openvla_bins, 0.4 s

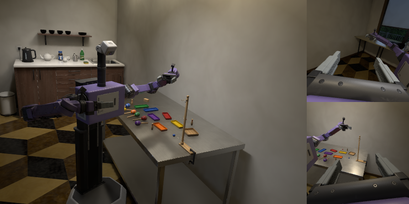R -253 13 1270, 76 -8 65, 65 2 -76, 94. L 83 -154 1691, -37 33 -87, -93 -14 34, 94. Base. Camera 1669, 7 -95 -31

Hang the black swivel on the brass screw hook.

128 128 128 128 128 128 255 138 155 145 169 113 119 219 128 128 128
